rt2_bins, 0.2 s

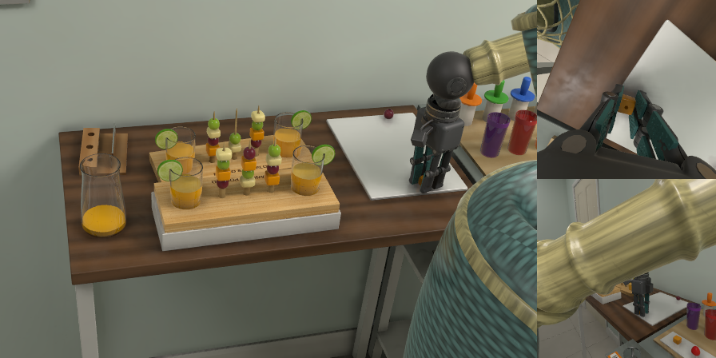R 505 -308 29, 0 0 -100, 100 -9 0, 21. Base. Camera -300 770 955, 62 -51 -59, -60 -80 7

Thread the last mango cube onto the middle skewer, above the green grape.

0 128 128 130 128 128 128 220 128 128 128
